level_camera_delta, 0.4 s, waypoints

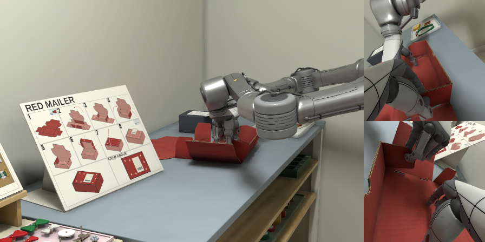R 158 482 1818, -2 100 0, -77 -1 -64, 61, tips 10 -3 133, 15 101 135, 7 47 79, -11 43 70. L 159 441 1672, 11 99 -2, -23 1 -97, 0, tips 19 -44 121, 19 -57 123, 7 -48 68, -11 -47 60. Camera 1259, 0 21 98, 100 0 0

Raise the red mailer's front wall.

R502522502499500500485t500504501i500499500m500500499r500500500 L481520506498500489500t502480490i504519488m500500500r500500500
